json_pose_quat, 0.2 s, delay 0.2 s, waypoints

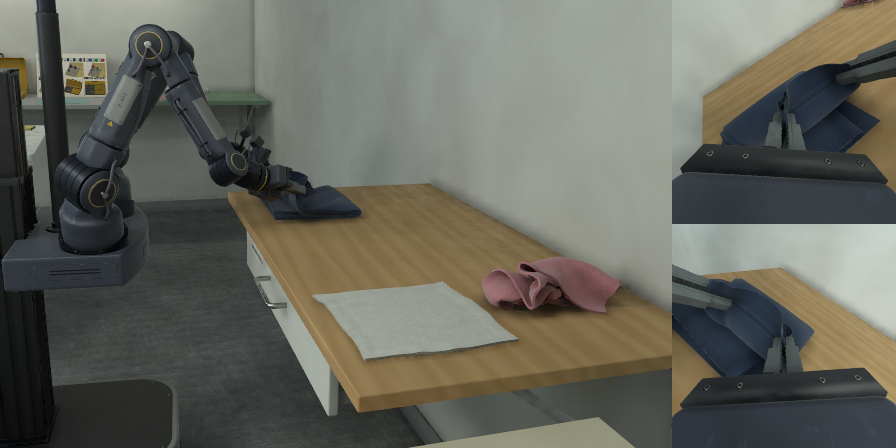R 557 -154 944, 81 46 -36, 58 -70 42, 5. L 546 -32 944, 88 -31 -37, -46 -78 -42, 6. Base. Camera 272 -1818 1354, 22 94 -28, 98 -22 3
{"right": {"position": [0.557, -0.154, 0.944], "rotation": [0.012, -0.727, -0.390, -0.565], "gripper": 0.005}, "left": {"position": [0.546, -0.032, 0.944], "rotation": [0.037, -0.759, 0.329, -0.560], "gripper": 0.006}, "base": [0.000, 0.000, 0.000]}

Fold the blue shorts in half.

{"right": {"position": [0.557, -0.153, 0.944], "rotation": [0.011, -0.729, -0.391, -0.562], "gripper": 0.045}, "left": {"position": [0.546, -0.031, 0.943], "rotation": [0.037, -0.759, 0.329, -0.561], "gripper": 0.045}, "base": [-0.001, 0.000, 0.000]}
